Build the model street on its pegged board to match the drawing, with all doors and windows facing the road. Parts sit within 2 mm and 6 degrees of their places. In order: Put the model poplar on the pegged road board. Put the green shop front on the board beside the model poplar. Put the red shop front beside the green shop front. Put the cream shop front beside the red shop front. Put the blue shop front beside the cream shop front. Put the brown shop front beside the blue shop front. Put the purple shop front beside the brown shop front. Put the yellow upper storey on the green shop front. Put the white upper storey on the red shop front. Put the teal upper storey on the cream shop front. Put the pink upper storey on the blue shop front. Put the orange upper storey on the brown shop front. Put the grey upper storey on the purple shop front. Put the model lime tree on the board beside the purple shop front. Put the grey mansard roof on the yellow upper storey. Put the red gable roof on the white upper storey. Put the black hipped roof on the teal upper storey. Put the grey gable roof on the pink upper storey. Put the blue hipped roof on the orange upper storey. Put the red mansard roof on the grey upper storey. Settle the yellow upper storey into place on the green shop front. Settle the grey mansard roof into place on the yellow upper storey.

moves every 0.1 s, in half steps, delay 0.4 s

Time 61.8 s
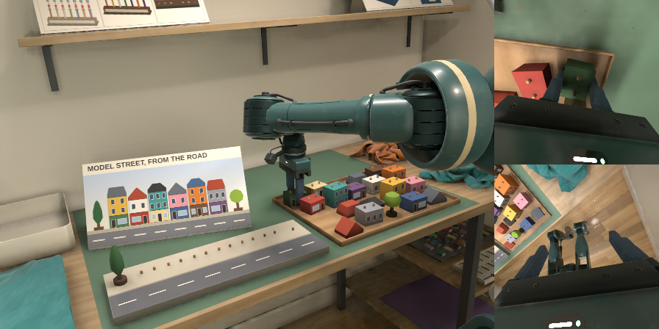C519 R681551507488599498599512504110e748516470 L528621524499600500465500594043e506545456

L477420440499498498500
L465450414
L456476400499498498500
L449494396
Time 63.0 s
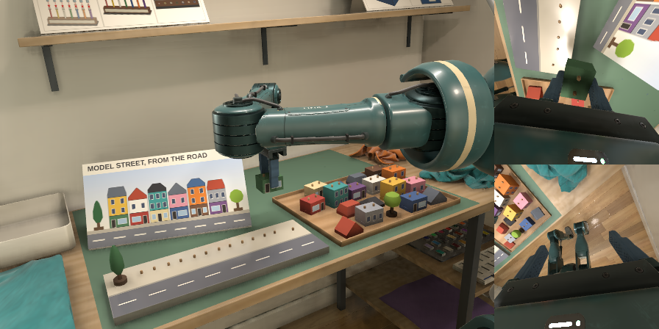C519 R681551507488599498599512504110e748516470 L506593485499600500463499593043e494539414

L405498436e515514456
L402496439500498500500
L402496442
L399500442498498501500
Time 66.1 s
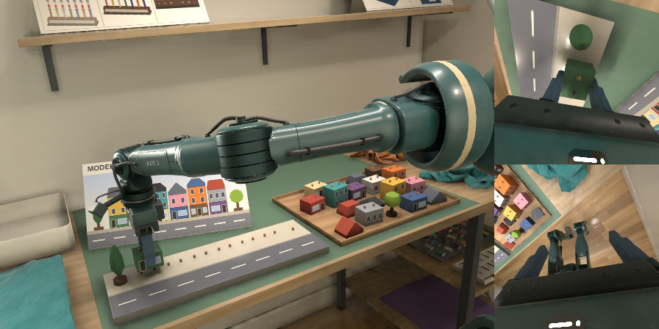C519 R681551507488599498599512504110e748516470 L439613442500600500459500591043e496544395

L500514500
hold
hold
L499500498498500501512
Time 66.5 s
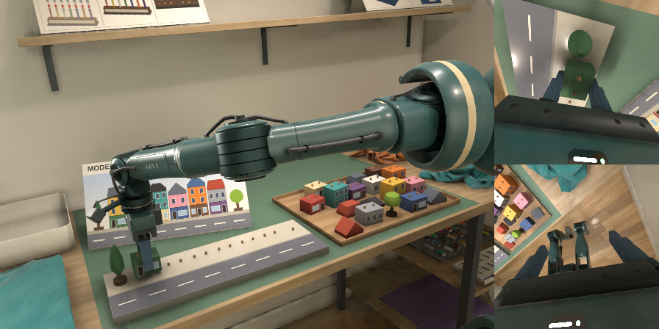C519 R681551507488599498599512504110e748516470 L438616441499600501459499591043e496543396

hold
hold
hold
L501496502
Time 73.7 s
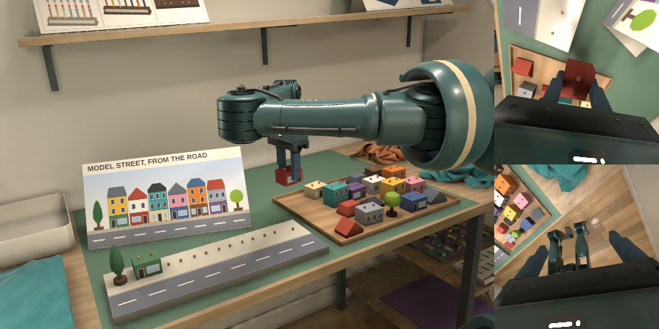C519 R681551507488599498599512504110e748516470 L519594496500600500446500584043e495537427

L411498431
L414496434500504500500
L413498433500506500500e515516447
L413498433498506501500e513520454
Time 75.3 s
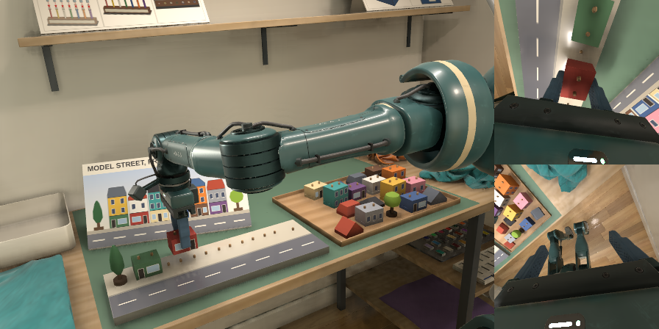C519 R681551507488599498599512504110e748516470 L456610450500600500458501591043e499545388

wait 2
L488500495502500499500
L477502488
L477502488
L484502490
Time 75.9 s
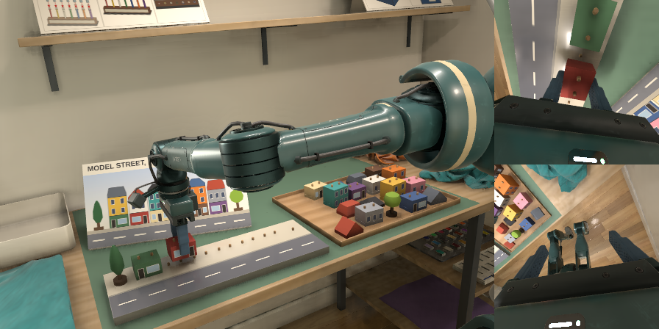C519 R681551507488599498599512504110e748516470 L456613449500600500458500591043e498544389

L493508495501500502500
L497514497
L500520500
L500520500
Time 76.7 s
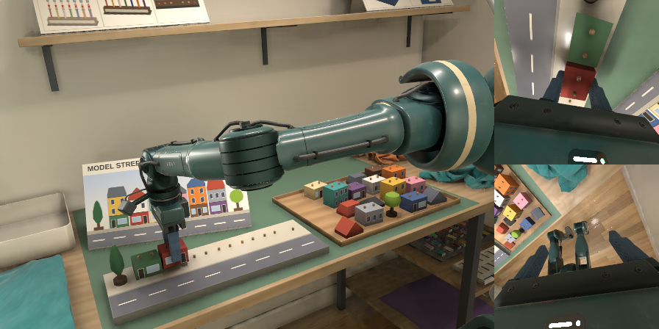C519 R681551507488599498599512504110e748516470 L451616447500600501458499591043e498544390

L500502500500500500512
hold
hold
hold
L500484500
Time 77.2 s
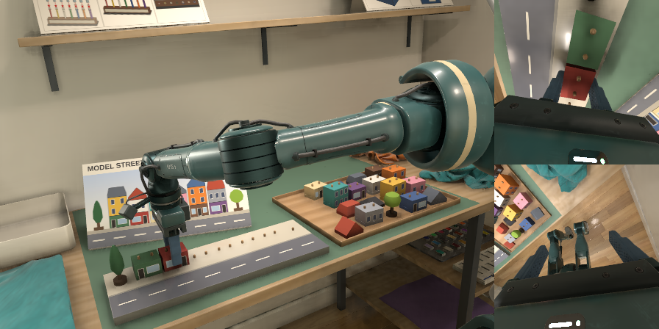C519 R681551507488599498599512504110e748516470 L451618447500600501458499591043e498544390

L500460500
L514440504e505508485
L538430510500498500500
L565438517
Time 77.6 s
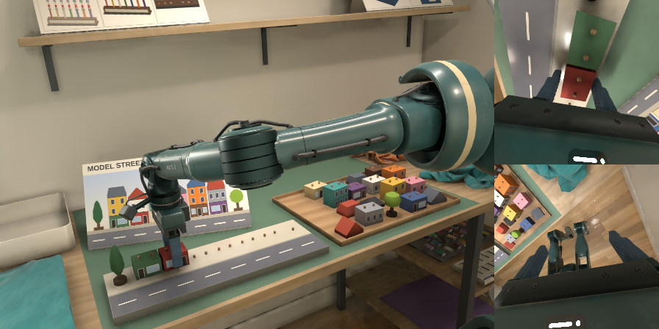C519 R681551507488599498599512504110e748516470 L451618447500600501458499591055e498544390

L588456522499496498500
L601472531
L605480539499496498500e503506495
L603480549
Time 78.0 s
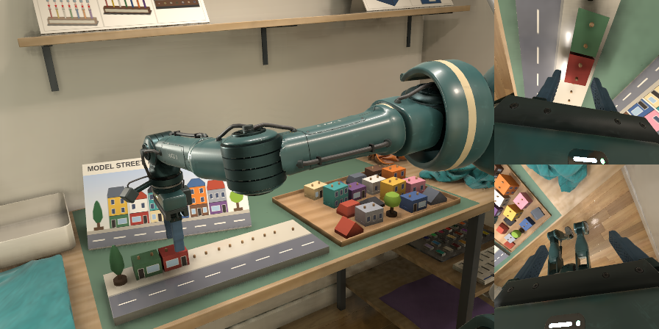C519 R681551507488599498599512504110e748516470 L455607448500600502458498591055e499545387

L596482559502496499500
L591482569500496497500
L585482577500496497500
L581480581499496498500
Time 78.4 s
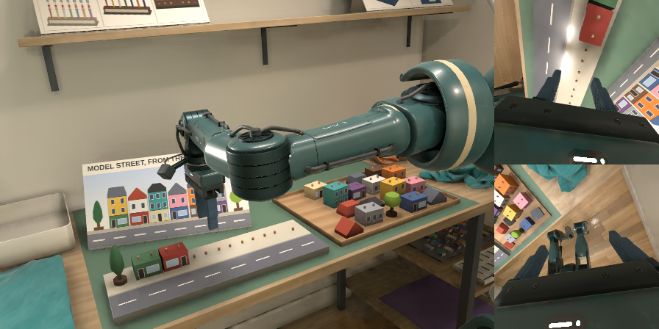C519 R681551507488599498599512504110e748516470 L474599454499600501456499590055e501546383

L575482583500496500500
L572482589500496500500
L569482591502496499500
L567482593502496499500
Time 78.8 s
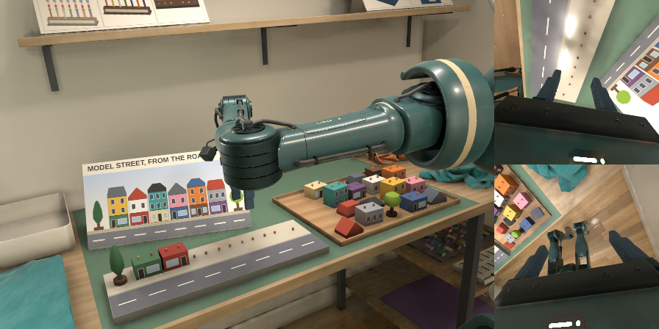C519 R681551507488599498599512504110e748515470 L493595467500600501453499588055e498543392

L564482593500496500500
L564482593500496500500
L564482593500496500500e522472608
L564482593500496500500
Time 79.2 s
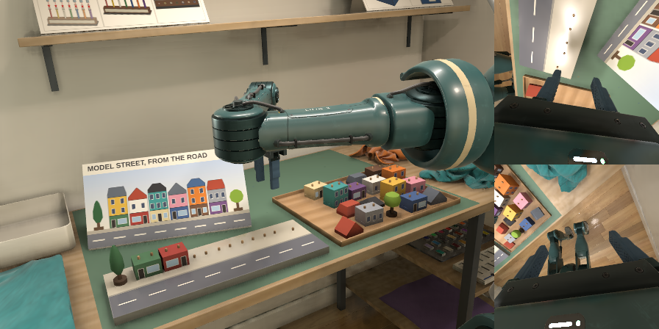C519 R681551507488599498599512504110e748515470 L508591485500600501450499587055e494539411

L561480592500496500500
L563490591502496499500
L564502593502496499500
L559528581
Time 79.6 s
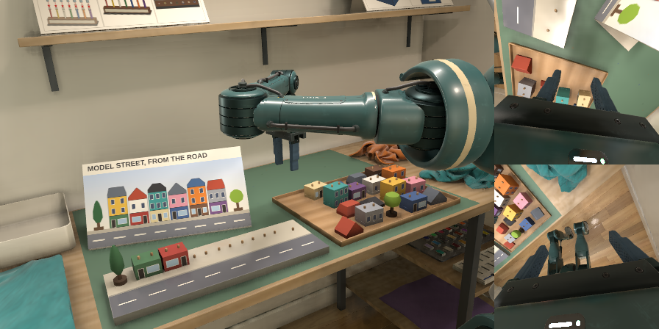C519 R681551507488599498599512504110e748516470 L522588504500600500448500585055e496535433

L548564564501498502500
L534590545501496502500e533530548
L522600529e526534536
L513592515e516536521
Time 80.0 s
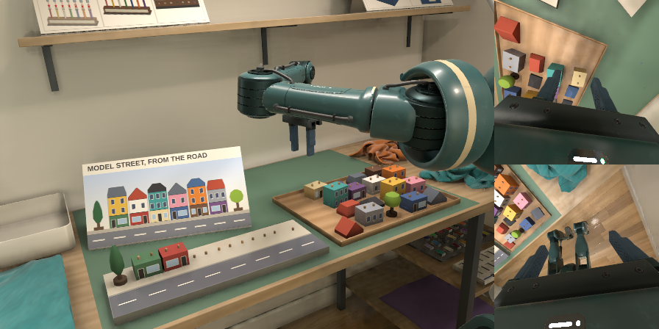C519 R681551507488599498599512504110e748516470 L535585523500600500445500584055e505532454

L507572508e510530512
L504546505
L501522502
L500506500
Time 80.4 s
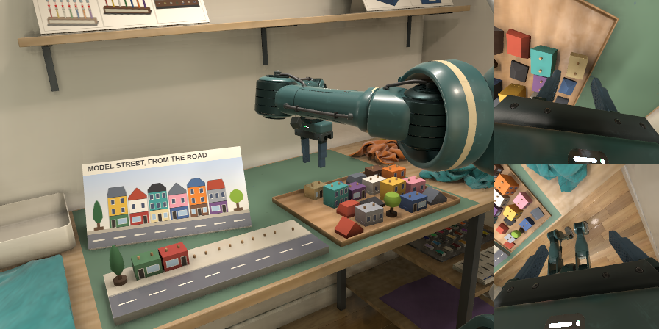C519 R681551507488599498599512504110e748516470 L544601534500600499443501582055e513537466

hold
hold
hold
L500510500
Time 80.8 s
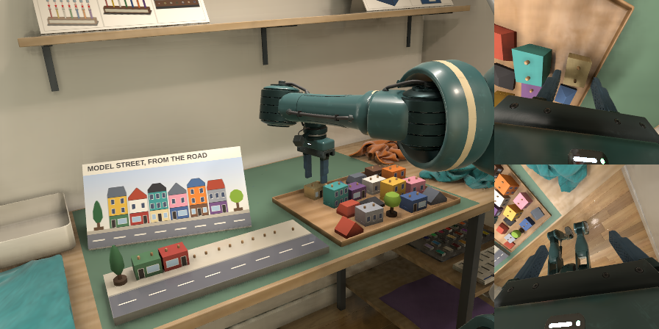C519 R681551507488599498599512504110e748516470 L545612535500600500443500582055e515542468

L500522500500498500500
L500534500
L500536500
L500532500
L500522500
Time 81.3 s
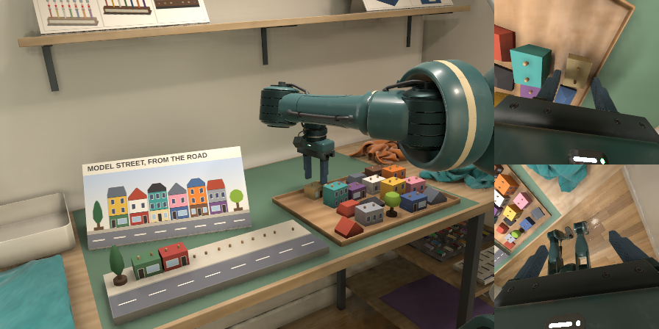C519 R681551507488599498599512504110e748516470 L545613535500600500443500582055e515542468

L499512498
hold
L500500500
L501498502500500500460
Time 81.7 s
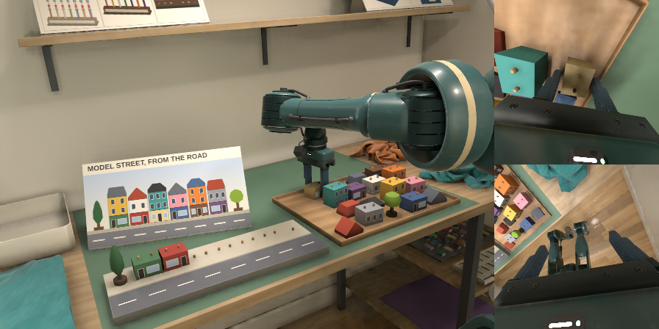C519 R681551507488599498599512504110e748516470 L545620535500600500443500582055e516545468

L500498500500500500460
L500500500500500500460
L500500500500500500460
L500500500500500500490
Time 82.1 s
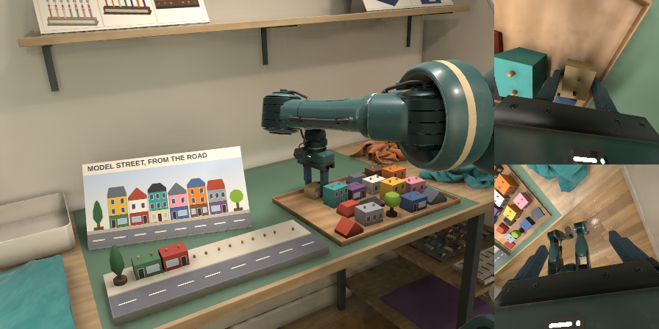C519 R681551507488599498599512504110e748516470 L545621535500600500443500582055e516546468

L500500500500500500490
L500500500500500500490
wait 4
L500474500
L500444500
L497414497500502500500e488458489
L493402485e483448480
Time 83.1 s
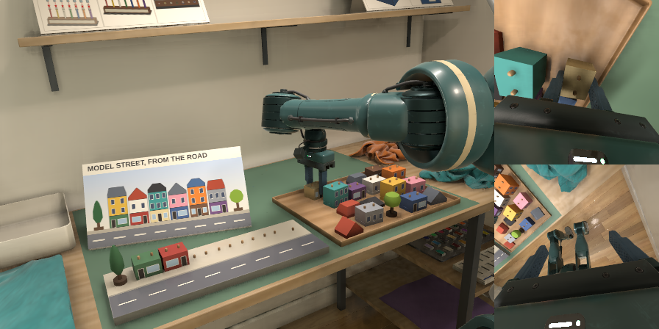C519 R681551507488599498599512504110e748516470 L545621535500600500443500582043e516546468

L479410460500504500500e466454458
L462434432
L448458413499504498500
L442478402497504500500
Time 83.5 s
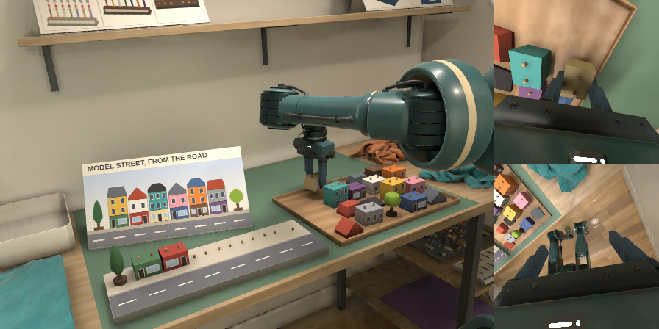C519 R681551507488599498599512504110e748515470 L544611535500600500443500582043e514541467

L437490403497506500500
L432492406
L427492410500506500500
L423492411500506500500
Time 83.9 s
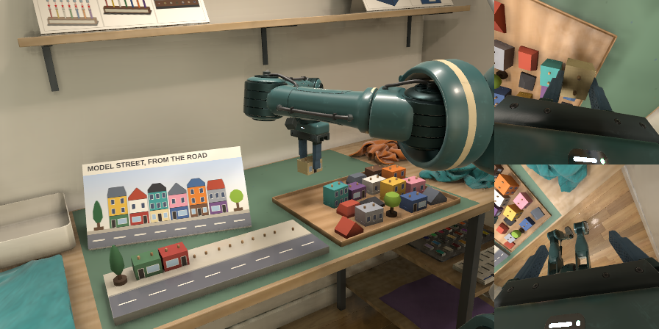C519 R681551507488599498599512504110e748516470 L537596522500600501445499584043e505535454

L420490413
L420490416497504500500
L418490420497506500500
L416490422500506500500
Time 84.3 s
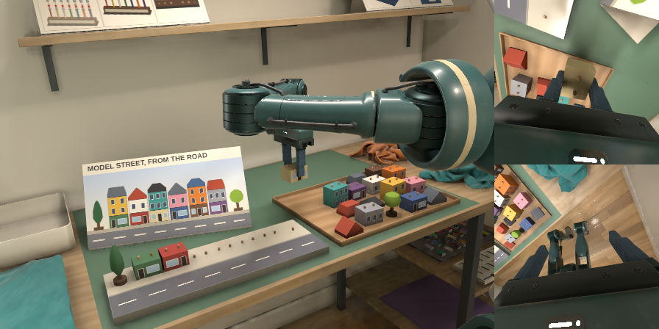C519 R681551507488599498599512504110e748516470 L524594503500600500448499586043e496536433

L412490423500504500500
L413490424498504501500
L412494423498504501500e517520435
L413500427498504501500e516522442
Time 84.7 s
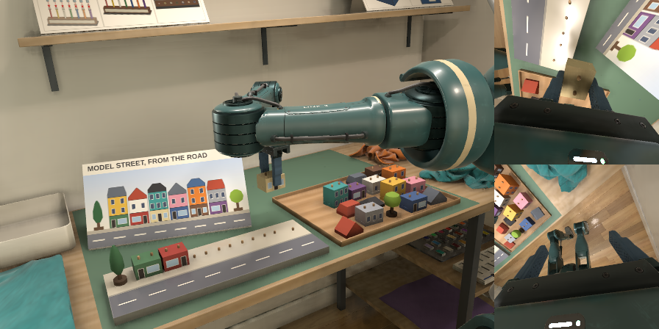C519 R681551507488599498599512504110e748516470 L507592486500600500452500588043e494539412

L418524433500504500500
L426552439498504501500
L442576458498504501500
L458586473
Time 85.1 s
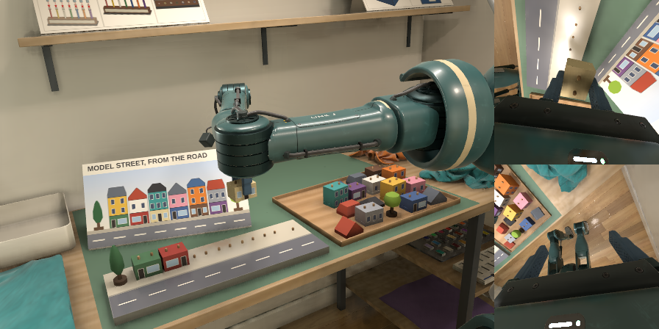C519 R681551507488599498599512504110e748516470 L491590472500600500454500589043e496542395

L474578485501502502500
L485558492501502502500
L493532495
hold
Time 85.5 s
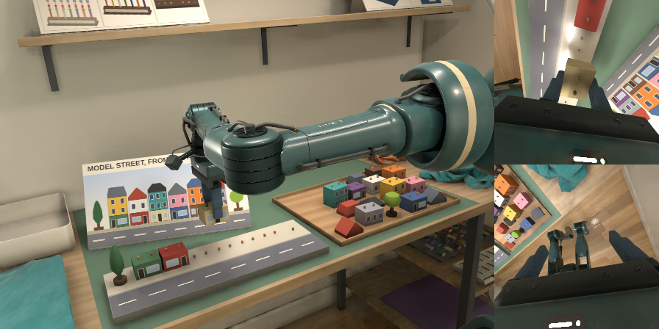C519 R681551507488599498599512504110e748516470 L473600458500600500457500590043e499545387

hold
hold
hold
L488502495502500499500e502508499
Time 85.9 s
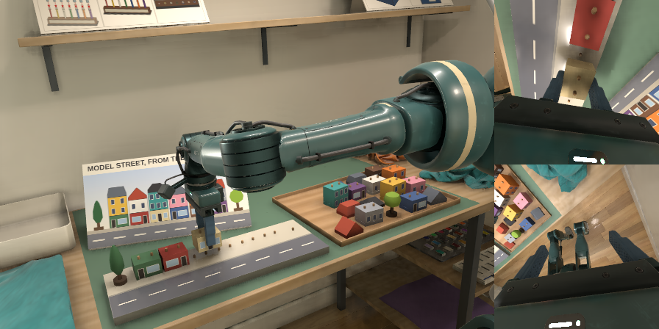C519 R681551507488599498599512504110e748516470 L469612456500600500458500591043e499544388

L477502488
L475502487503498500500
L484504490
L493508495
L499514498
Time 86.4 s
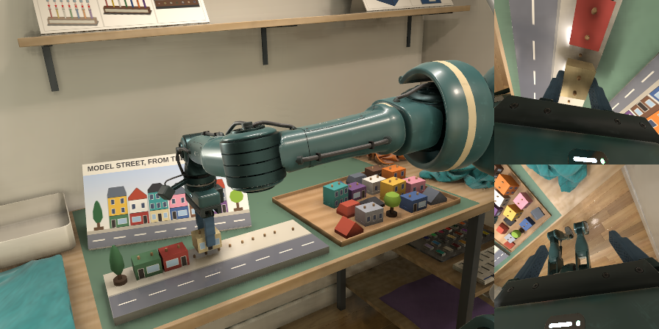C519 R681551507488599498599512504110e748516470 L469613455500600500458500591043e499545388

L500520500
L500520500
L500514500
hold
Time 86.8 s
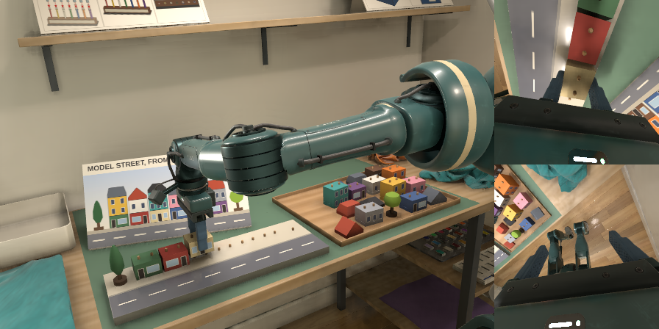C519 R681551507488599498599512504110e748516470 L465614453500600501458499591043e499545387

hold
hold
L500502500502500499512
hold
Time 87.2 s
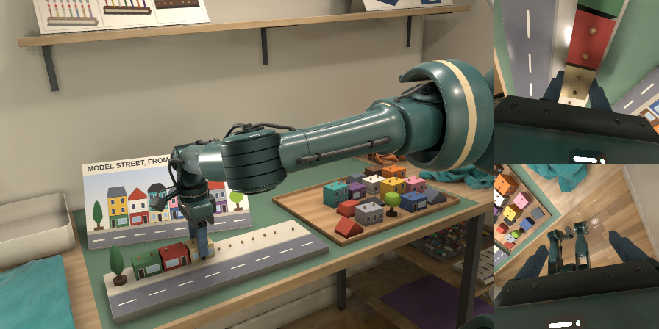C519 R681551507488599498599512504110e748516470 L465617454500600501458499591043e499545388

hold
hold
L500484500
L498460501
L514440507
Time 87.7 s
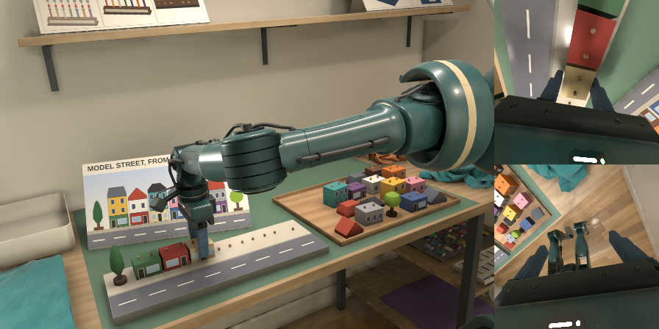C519 R681551507488599498599512504110e748516470 L465617453500600502458499591053e499545388

L540434516
L569446525e505508490
L593470534
L604490537499500498500
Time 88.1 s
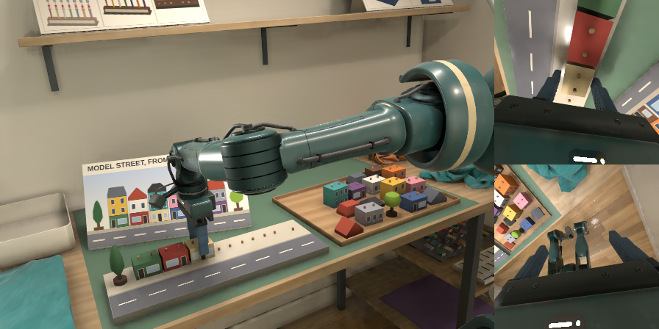C519 R681551507488599498599512504110e748516470 L465614454500600502458498591055e499545387

L608498539
L608496542
L609498540
L609498540
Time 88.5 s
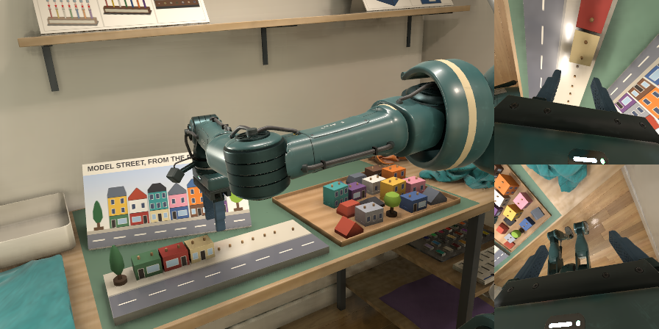C519 R681551507488599498599512504110e748515470 L478603458500600502458498591055e500546385

L608498539
L608496539
L609496540
L608498539
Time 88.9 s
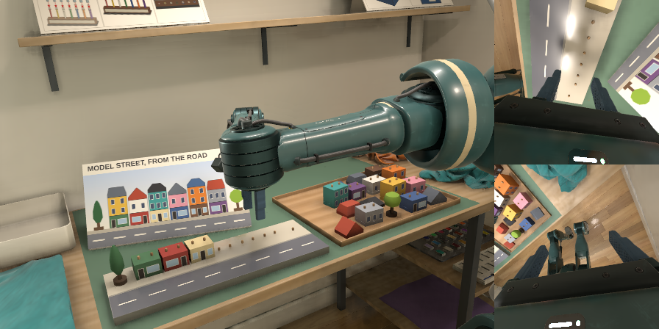C519 R681551507488599498599512504110e748516470 L497602465500600501458499591055e498544390

L609498540
Re500502500 L608498539e501480611
L609496540499500498500
L609496540
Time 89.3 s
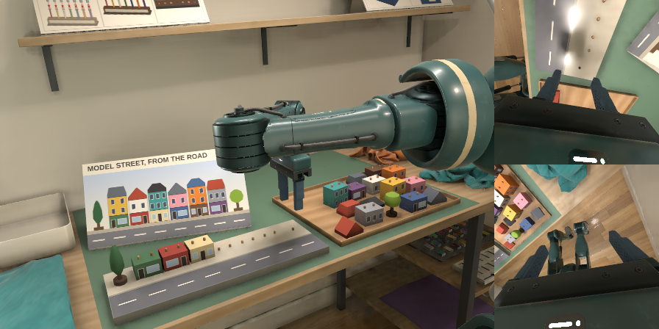C519 R681551507488599498599512504110e748515470 L522602474500600501458499591055e495541404

L608498539
L608498539
L608496539e557482618
L609496540
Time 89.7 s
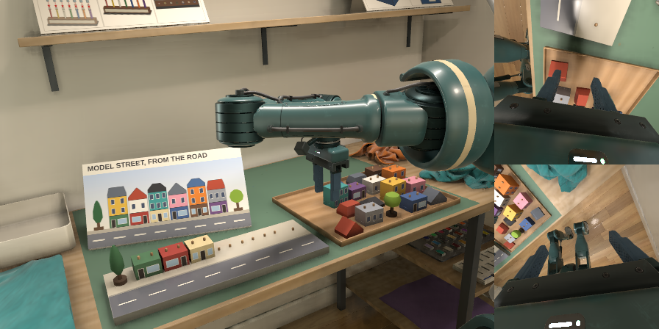C519 R681551507488599498599512504110e748516470 L542602481500600501458499591055e495537427

L608496539
L606500537
L606502537500500500500
L604516537e589506579
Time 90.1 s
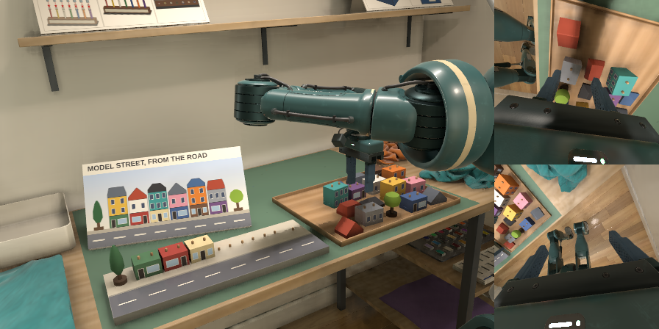C519 R681551507489599498599512504110e748516470 L568601490500600500458500591055e504534452

L593536534e585514564
L570550526
L543552516
L521540509
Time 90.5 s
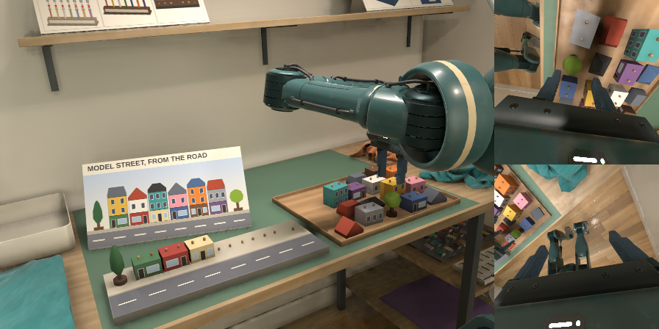C519 R681551507489599498599512504110e748516470 L590601498500600500458500591055e520533473

hold
L500506500
hold
hold
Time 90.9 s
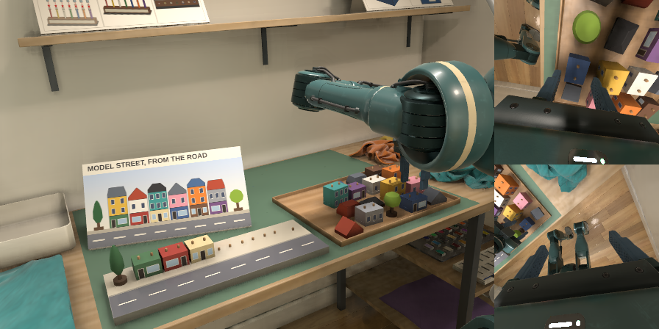C519 R681551508488599498599512504110e748516470 L605609503499600499457500591055e535538483

hold
L496512498
L493524498
L494534500500502500500
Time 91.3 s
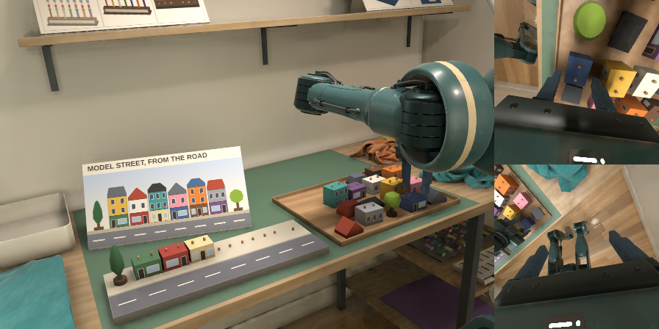C519 R681551507488599498599512504110e748516470 L606612504500600500457500591055e536539484

L498536501
L500534500
L499524498
L500512500
L500504500
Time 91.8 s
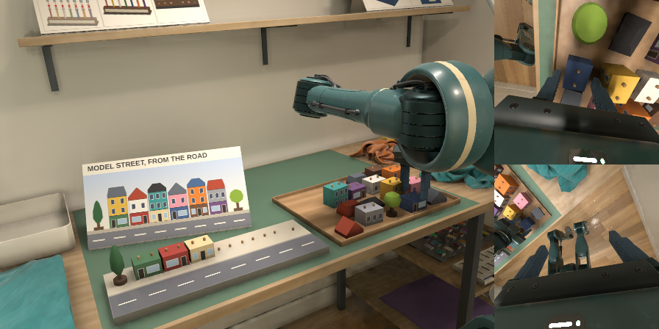C519 R681551507488599498599512504110e748516470 L605616503500600500458500591055e535542483

hold
L500500500500500500460
L500500500500500500460
L500500500500500500460
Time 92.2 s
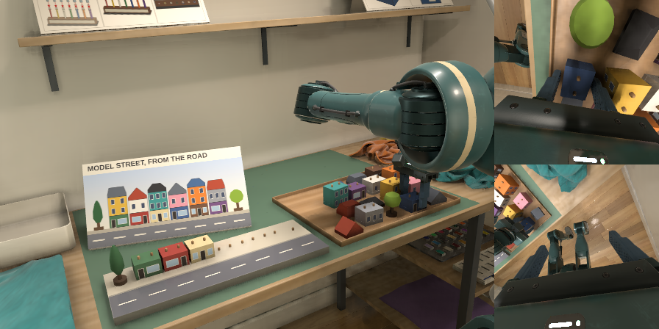C519 R681551507488599498599512504110e748516470 L605621503500600500458500591055e536545484

L500500500500500500460
L500500500500500500490
L500500500500500500490
L500500500500500500490
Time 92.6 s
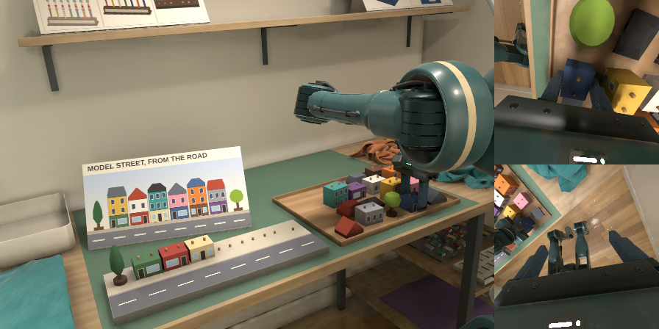C519 R681551507488599498599512504110e748516470 L605621503500600500458500591044e536545484

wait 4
L500474500
L500446500
L497416500e486450493
L486406496e481442487
L457414487
L427440473
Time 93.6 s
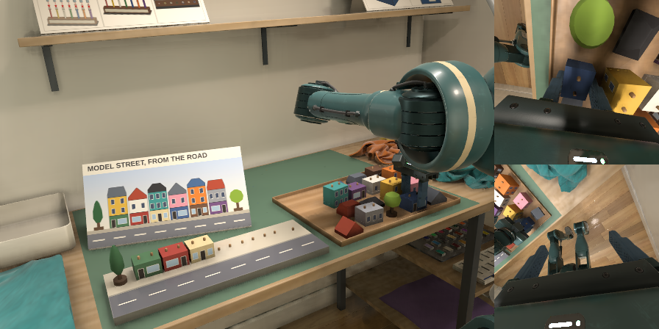C519 R681551507488599498599512504110e748516470 L605621503500600500458500591043e536544484

L404468469
L396492466
L392504464
L394506463e420500405
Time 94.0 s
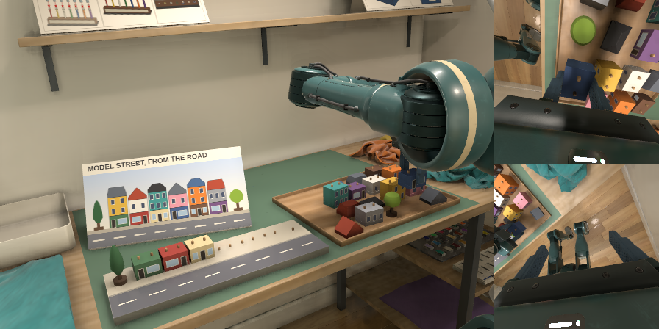C519 R681551507488599498599512504110e748516470 L602602502500600500458500591043e531534480

L394506463
L395506464
L395506464
L392506464
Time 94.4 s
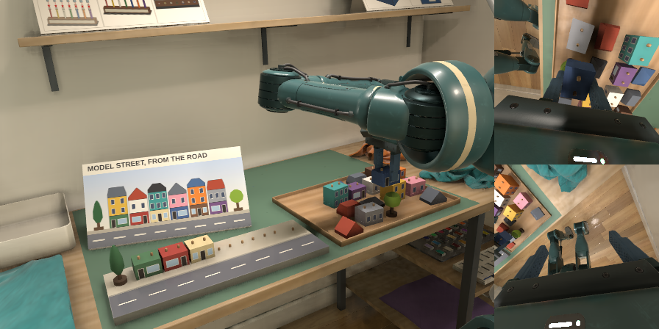C519 R681551508488599498599512504110e748516470 L581599495500600500458500591043e513533465

L392506464
L392506464
L394506463
L395506464
